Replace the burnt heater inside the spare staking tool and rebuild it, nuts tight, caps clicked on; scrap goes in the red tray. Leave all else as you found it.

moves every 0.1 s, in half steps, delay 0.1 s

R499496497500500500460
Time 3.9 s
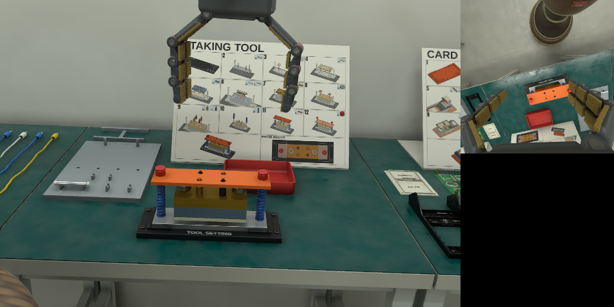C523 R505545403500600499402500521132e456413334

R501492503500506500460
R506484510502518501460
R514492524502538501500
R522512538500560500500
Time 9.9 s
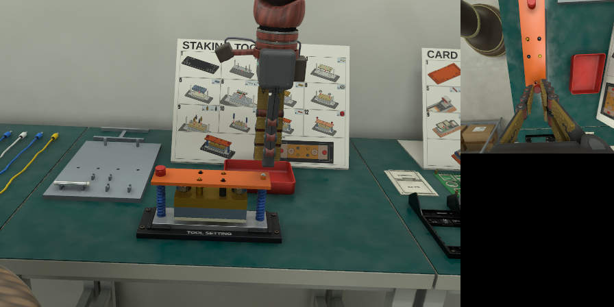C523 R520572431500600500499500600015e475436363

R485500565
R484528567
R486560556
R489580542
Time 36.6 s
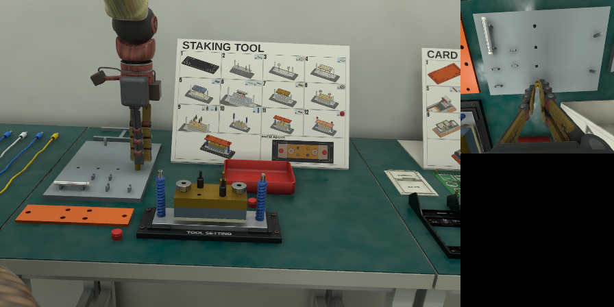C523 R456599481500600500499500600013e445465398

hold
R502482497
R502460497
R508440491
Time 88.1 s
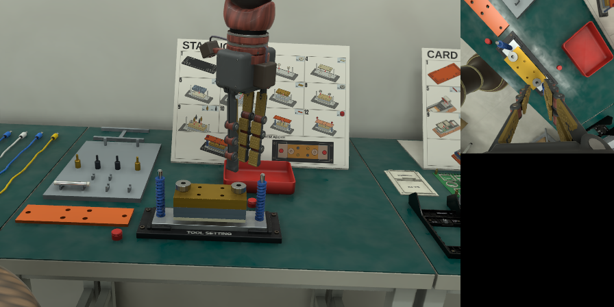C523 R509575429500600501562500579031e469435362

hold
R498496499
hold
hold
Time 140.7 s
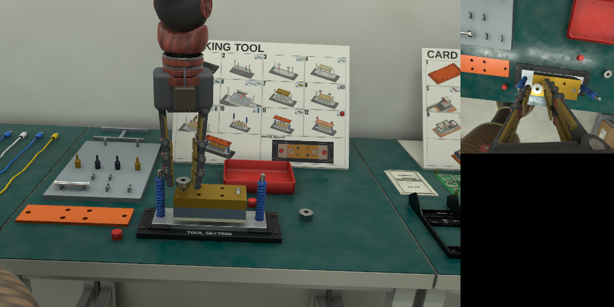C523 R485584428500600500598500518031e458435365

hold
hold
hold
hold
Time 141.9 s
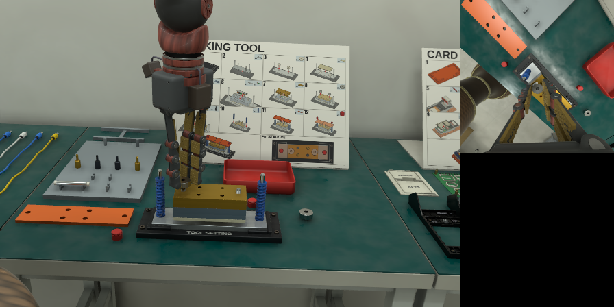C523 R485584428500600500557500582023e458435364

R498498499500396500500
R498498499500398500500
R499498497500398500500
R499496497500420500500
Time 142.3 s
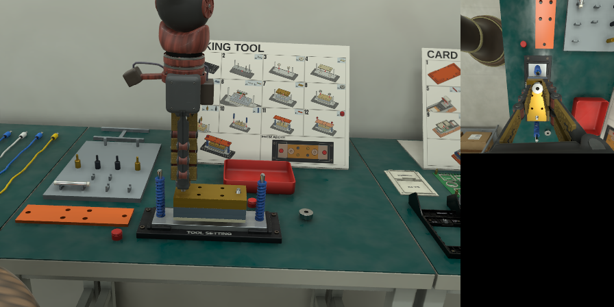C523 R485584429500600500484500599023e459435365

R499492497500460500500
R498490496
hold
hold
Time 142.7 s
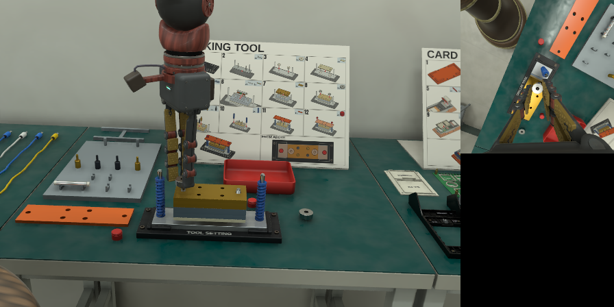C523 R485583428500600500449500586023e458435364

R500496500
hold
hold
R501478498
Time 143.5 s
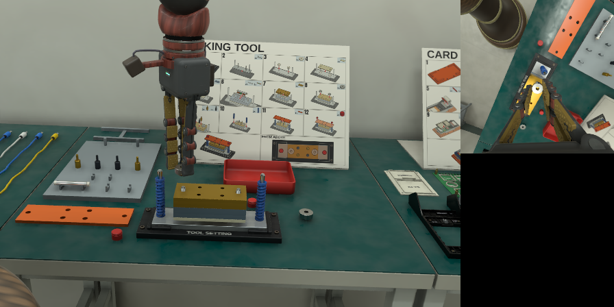C523 R485576429500600500450500587023e457431361

R500512560500534500500
R498542575500544500500
R500556583502548501500
R500574572502544501500
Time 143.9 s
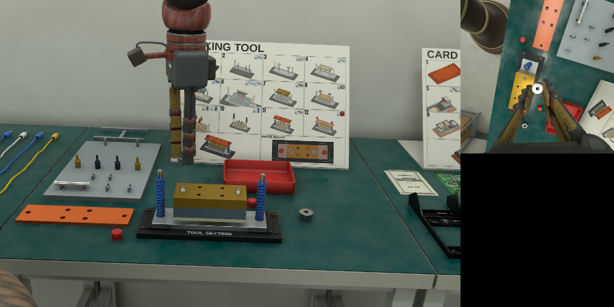C523 R485578441500600499471501596023e458437370

R499584557503536499500
R499582534505524499500
R499570513505512499500
R499550502
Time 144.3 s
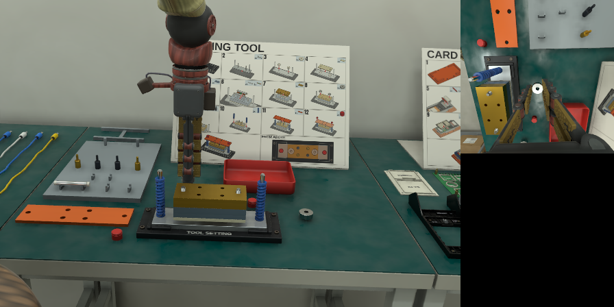C523 R485596454499600499498501600023e461453383

R499532497
R500514496
hold
hold
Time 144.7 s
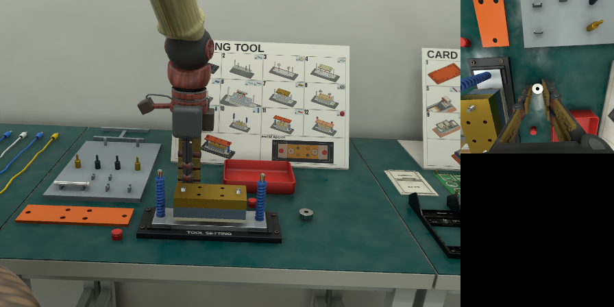C523 R485604454500600500499500600023e461457386

R501502498500500500540
R501502498500500500540
R501502498500500500540
R501502498500500500540
R502502497500500500540
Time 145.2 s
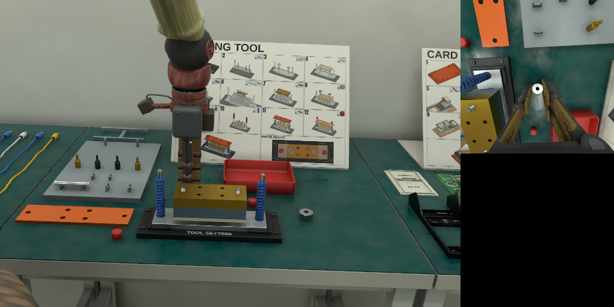C523 R485604454500600500499500600023e461458386

R502498497500498500540
R499494497500498500539
R499494497
hold
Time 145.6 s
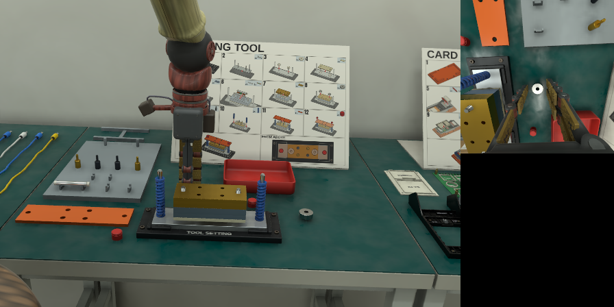C523 R485605454499600500499500600048e462458386

hold
hold
hold
R499484497
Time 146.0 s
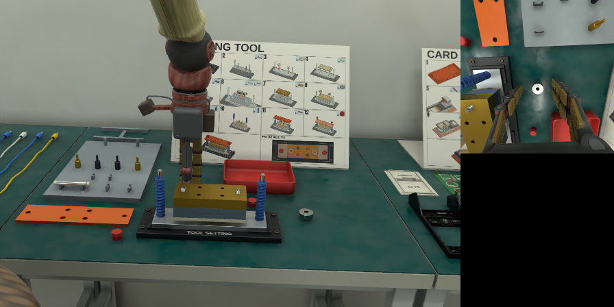C523 R485604454500600500499500600070e462458386

R499462497
R501436498
R501416494
R505404487
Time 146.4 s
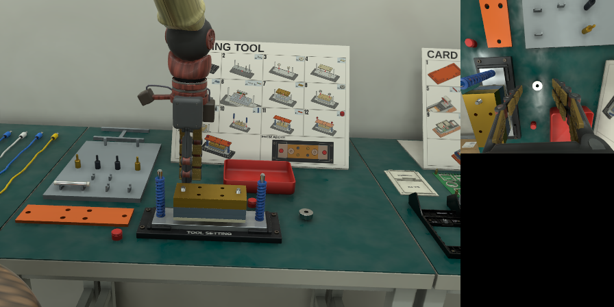C523 R485598454500600500499500600070e461453384

R511400477
R517412463
R523432453
R529462438
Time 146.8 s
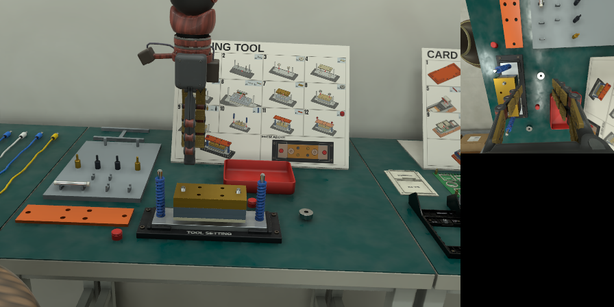C523 R487578450500600501499499600070e459440374

R535490428
R534514425
R531530435
R524536451
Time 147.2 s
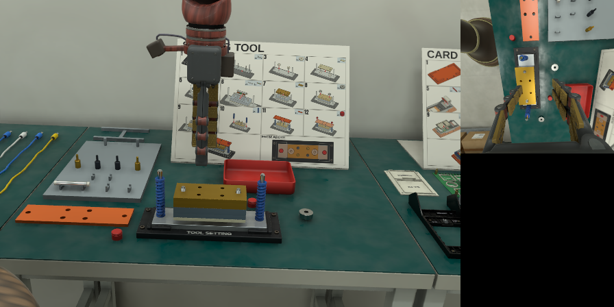C523 R493575436499600501499499600070e461434365

R513532470
R504520486
hold
hold
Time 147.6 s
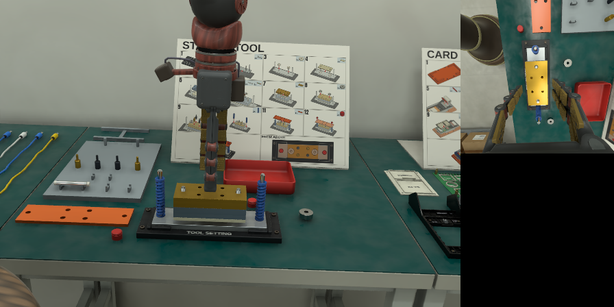C523 R497582429499600500499500600070e464436364

R499496497
hold
R499506497
R498524499
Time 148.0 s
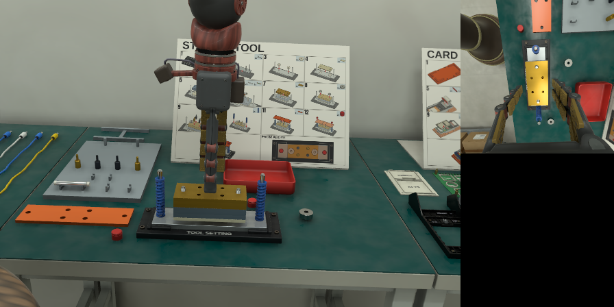C523 R497582429499600500499500600070e464436364

R498536499
R498536499
R499524497
hold
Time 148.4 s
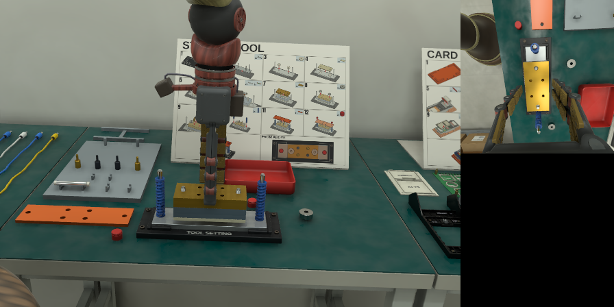C523 R497589429499600500499500600070e466440368

R499498497
hold
hold
R498496499501500498474
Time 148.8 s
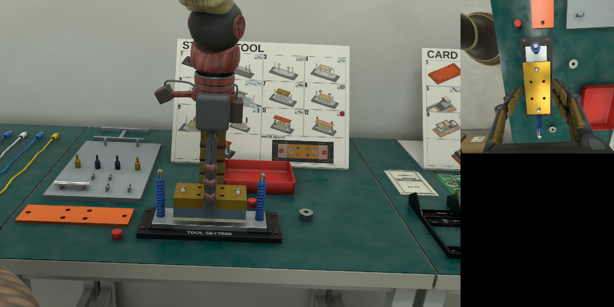C523 R497591428499600500499500600070e466441368

hold
R499496497
hold
hold
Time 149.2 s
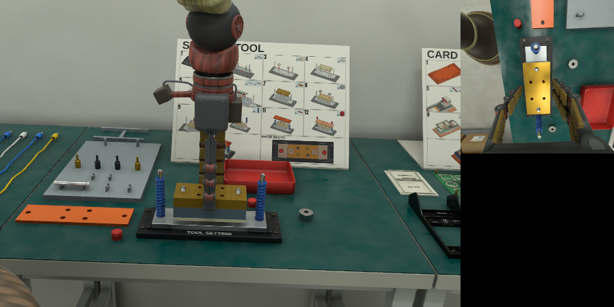C523 R497590429500600500499500600070e466441368

hold
hold
R499498497
hold
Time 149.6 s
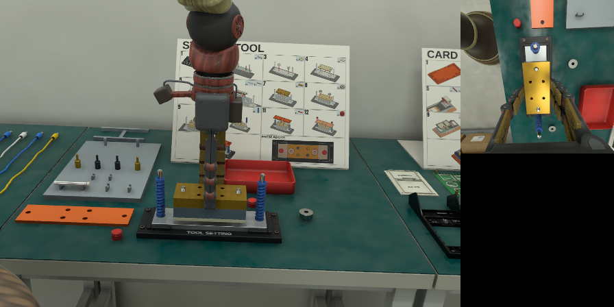C523 R497590429500600500499500600055e466441368

hold
R499492497
R499484497
R499468497
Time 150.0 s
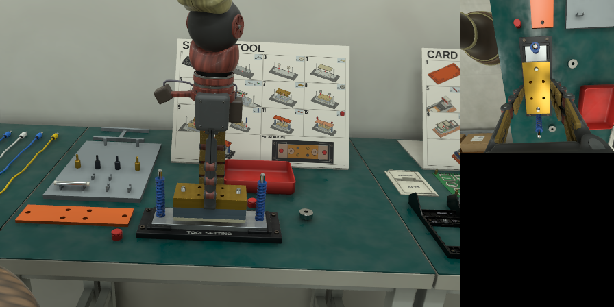C523 R497590429500600500499500600055e466441368

R499448497
R504424498
R511400497
R531394495
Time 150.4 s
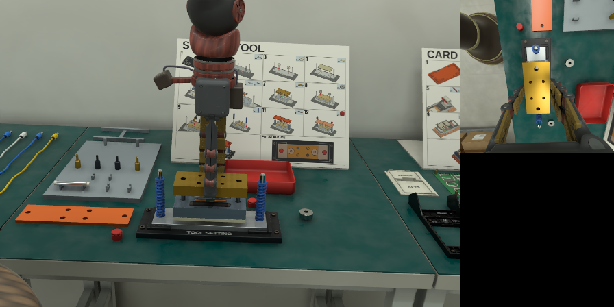C523 R497582428500600500499500600055e464436364

R558402492
R583424488
R602448488
R609476484
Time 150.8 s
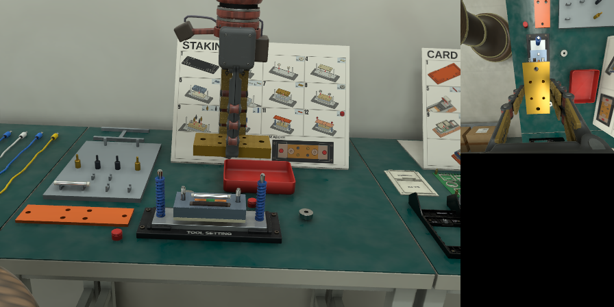C523 R508564426500600500499500600055e465429356

R610502483
R603526481
R593546483
R576566484
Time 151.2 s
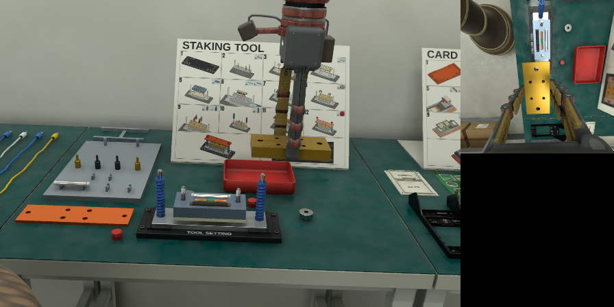C523 R531565423499600500499500600055e477434357

R560582488
R542592492501500498500
R526598494
R514590496
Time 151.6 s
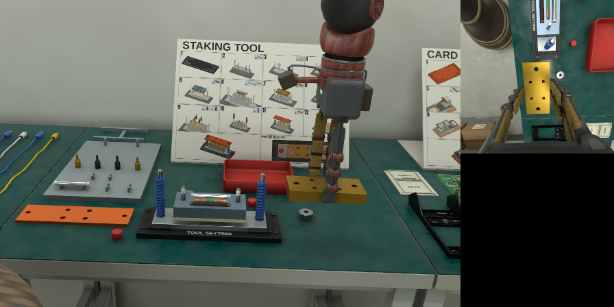C523 R545584421499600500499500600055e489447362

R504576498
R498554499
R497534498
R497512501
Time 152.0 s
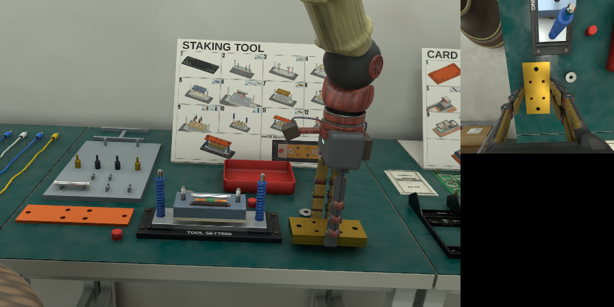C523 R547602420499600500499500600055e495458366

hold
R498496499
hold
hold
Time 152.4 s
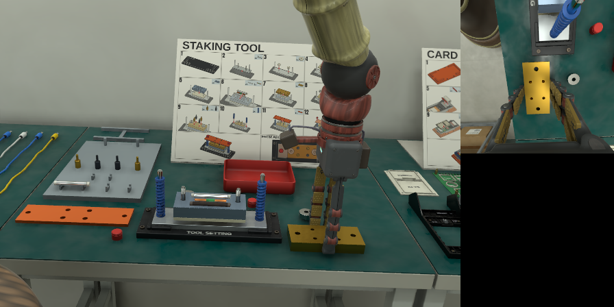C523 R547604420499600500499500600055e496460367

R498502499500500500522
hold
hold
hold
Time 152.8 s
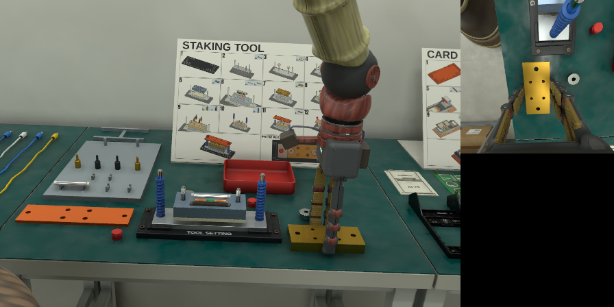C523 R547604420499600500499500600055e496460367

hold
hold
hold
hold
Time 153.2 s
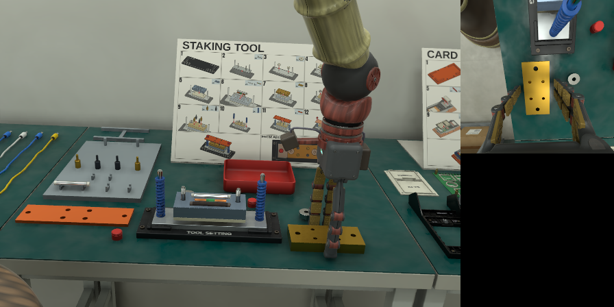C523 R547605421499600500499500600077e496461368

R497484498
R498462499
R496434500503498499500
R489412498501492498500
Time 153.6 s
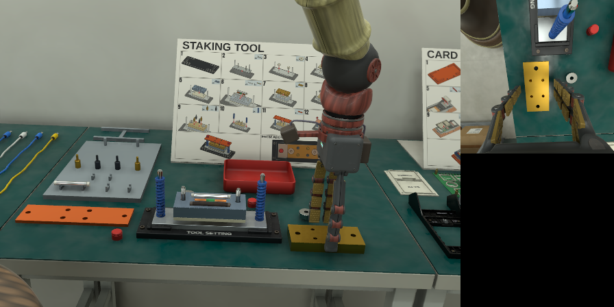C523 R547600421500600500499500600077e495458367

R476404498500478500500
R458404501499462502500
R439414502499444502500
R424426504498428499500
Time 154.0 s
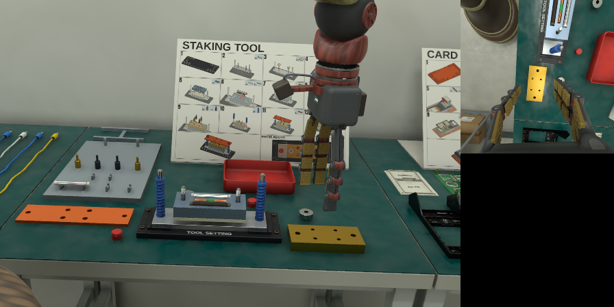C523 R541581421500600501478499598077e488445361

R415444504498418499500
R408458502497414501500
R407474504499412502500
R407486504499412502500
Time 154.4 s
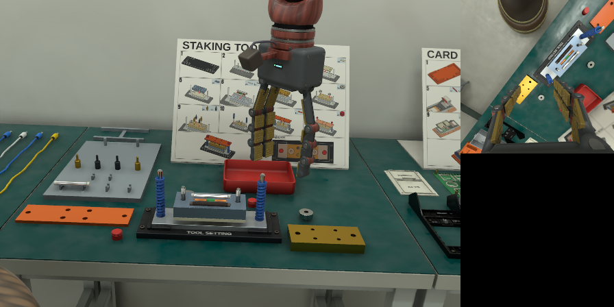C523 R523570422500600500427500568077e475434357

R407502504499412502500
R408516502499412502500
R418532501499424502500
R439540502500444500500
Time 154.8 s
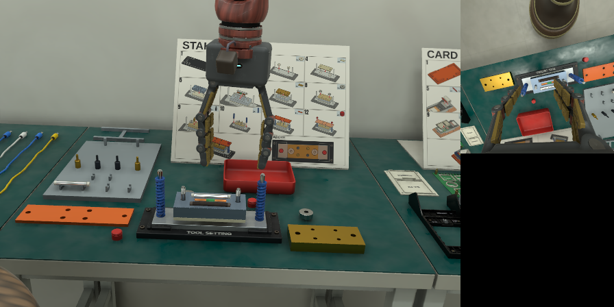C523 R504572423500600500400500510077e466431357

R463540500500464500500
R483530497501484503500
R495516497501496503500
R499504497
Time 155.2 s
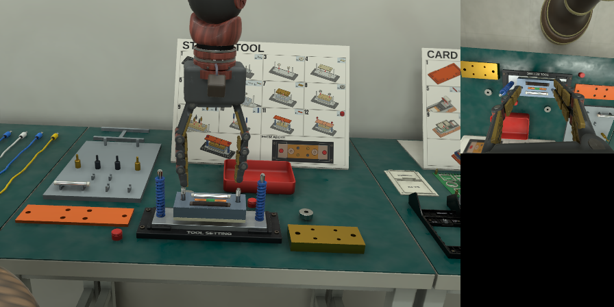C523 R497580423500600499401500487077e464433360

hold
hold
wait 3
R500496500
hold
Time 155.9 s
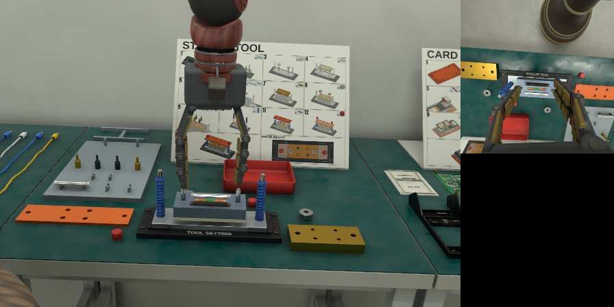C523 R497581423499600499401499487077e464434361

hold
hold
R498510496501498498500
R498524496
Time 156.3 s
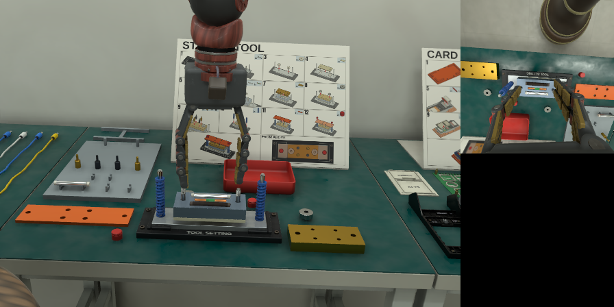C523 R497581423500600500401499487077e464434361

R498538496
R499540497
R499536497
R499524497
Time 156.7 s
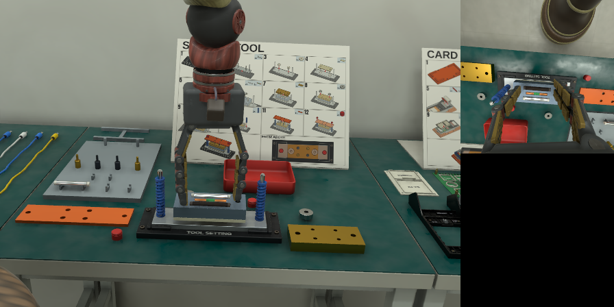C523 R497589423500600499401500486077e466438364

R499510497
R499500497
hold
hold
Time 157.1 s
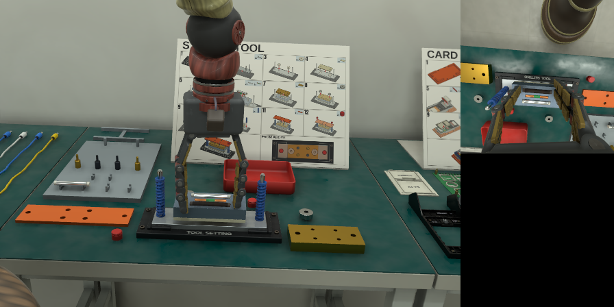C523 R497592423500600500401500486077e466440366

R500496500500500500487
hold
hold
hold
hold
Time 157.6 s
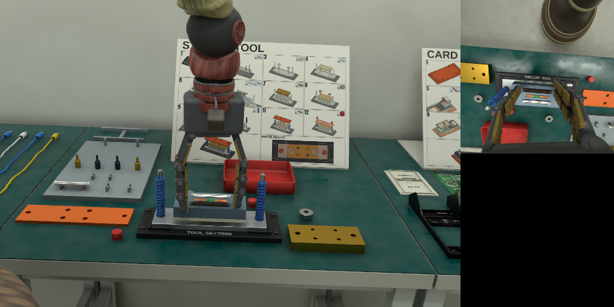C523 R497592423500600500401500486077e466440366

hold
hold
hold
R499496497
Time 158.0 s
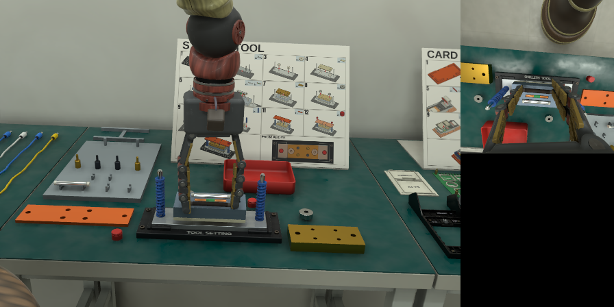C523 R497592423500600500401500486069e466440366

R499484497
R498468499
R498444499
R500432500
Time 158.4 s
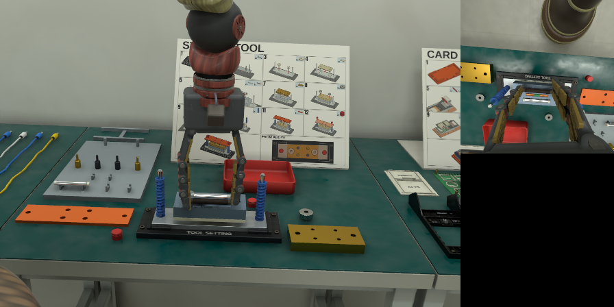C523 R497589423500600500401500486069e466438364

R506432513
R514444531
R528464560
R539482585
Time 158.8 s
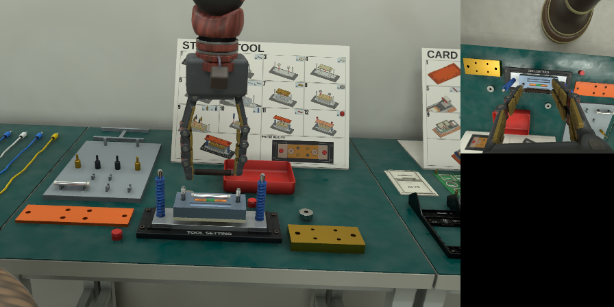C523 R498576426500600500401500486069e464433360

R544502595
R546512596
R545522593503502499500
R543528594
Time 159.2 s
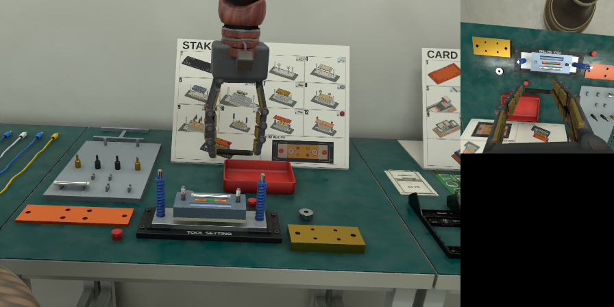C523 R508576446499600498401499486069e469442372

R540538590
R539544588
R534550573
R525548556
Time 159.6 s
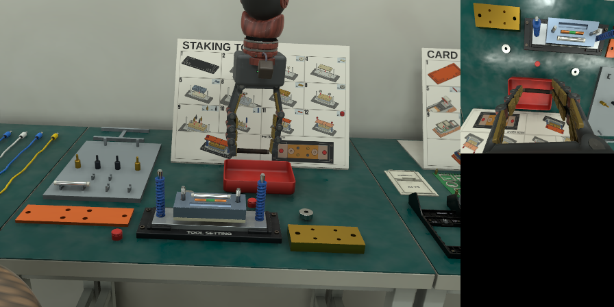C523 R517584466499600498401499487069e476460386

R513538533
R506524517
R501512503
hold
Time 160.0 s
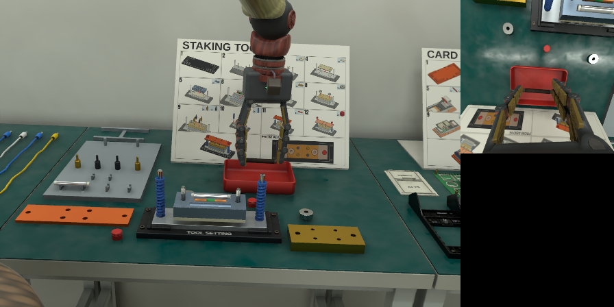C523 R521593475499600499401499487069e479473392

hold
hold
hold
hold
